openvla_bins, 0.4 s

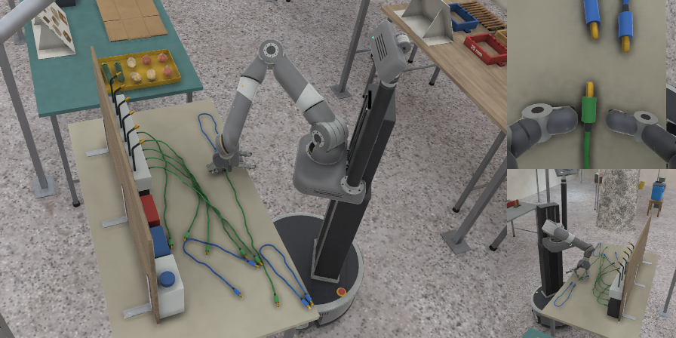R -127 -4 2232, -9 35 93, 95 -25 19, 27, tips 0 -26 158, 30 123 159, 0 24 160, -30 122 159. Base. Camera 2454, 9 -68 -73

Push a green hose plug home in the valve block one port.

127 132 133 128 128 128 41 128 130 128 128 128 128 128 126 128 128 128 128 128 128 128
